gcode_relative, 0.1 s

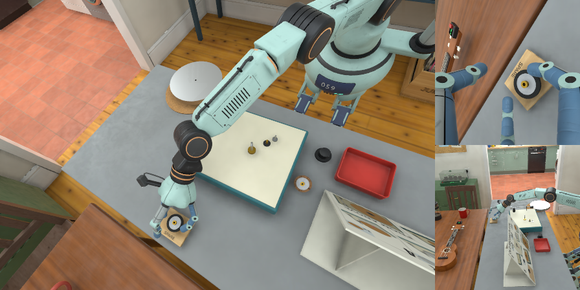R 816 -235 67, 73 -2 -68, -68 1 -74, 63, tips 0 -40 147, 34 20 146, -34 20 146. Base. Camera 767 -16 625, -34 -35 -87, -51 85 -15

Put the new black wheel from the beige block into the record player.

G91 G1 X-0.3 Y-0.5 Z-5.9 A0.0 B0.0 C0.0 S63.5
